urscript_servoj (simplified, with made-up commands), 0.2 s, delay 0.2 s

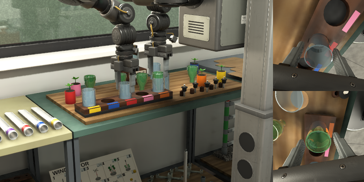R joints 95 -9 -113 97 -65 3 87, 420 43 121, 0 0 -100, -95 -31 0, 63. L joints 92 28 -119 118 -64 -12 103, 421 203 84, 0 0 -100, -97 -26 0, 63. Torso joints 768. Base. Camera -857 985 518, 80 -52 -29, -55 -84 -1
right: servoj([1.6658, -0.1596, -1.9742, 1.6863, -1.1420, 0.0483, 1.5269])
right: rq_move(109)
left: servoj([1.5985, 0.4843, -2.0728, 2.0675, -1.1225, -0.2044, 1.7900])
left: rq_move(109)
set_torso([0.768])
set_base([0.000, 0.000, 0.0000])

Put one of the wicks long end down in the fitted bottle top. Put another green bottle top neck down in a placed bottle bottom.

right: servoj([1.7030, -0.1389, -1.9412, 1.7310, -1.1640, 0.0700, 1.5498])
left: servoj([1.6455, 0.4885, -2.0508, 2.1044, -1.1504, -0.1640, 1.8251])
set_base([0.000, 0.000, -0.0002])
